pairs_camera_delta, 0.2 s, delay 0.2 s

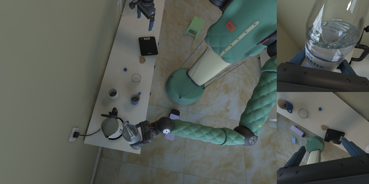R 39 -434 820, -4 32 95, -57 -79 24, 110. L -37 259 764, -86 40 31, -14 -78 61, 85. Camera 1099, 5 -32 -95

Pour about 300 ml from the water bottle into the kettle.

R: position x=-1 y=+0 z=+1 rotation rx=+0.0 ry=-0.1 rz=+0.0 | L: position x=-27 y=+80 z=+24 rotation rx=-10.0 ry=+1.0 rz=-7.5 grip=-10
